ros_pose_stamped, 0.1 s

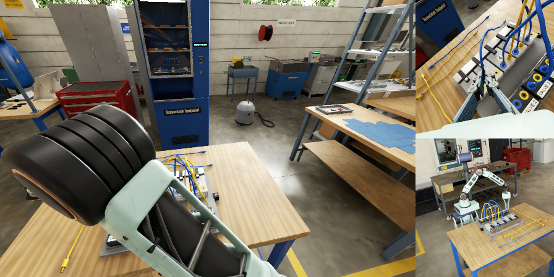R 488 331 165, 56 -38 -74, -57 -82 -1, 5. Base. Head -12 33. Camera 7 117 670, 82 -17 -55, -20 -98 0
pose: {position: {x: 0.4878, y: 0.3309, z: 0.1649}, orientation: {x: 0.888, y: -0.282, z: 0.347, w: 0.104}}
gripper: {position: 0.0052}
base: {forward: 0.0000, left: 0.0000, turn_left: 0.000}
head: {pan: -0.202, tilt: 0.584}

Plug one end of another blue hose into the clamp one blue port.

pose: {position: {x: 0.4777, y: 0.3320, z: 0.1456}, orientation: {x: 0.876, y: -0.245, z: 0.400, w: 0.110}}
gripper: {position: 0.0000}
